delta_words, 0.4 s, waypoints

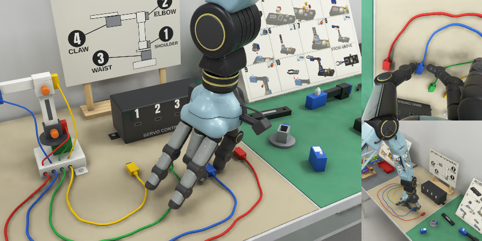R 49 441 590, -6 100 6, -72 0 -70, 24, tips 0 -25 176, 30 122 159, 0 22 178, -30 122 159. Camera 465, -1 50 87, 100 2 0

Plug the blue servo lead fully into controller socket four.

R near 1 tipaway 0 close 22t500508500i500504497m500495500r500504497
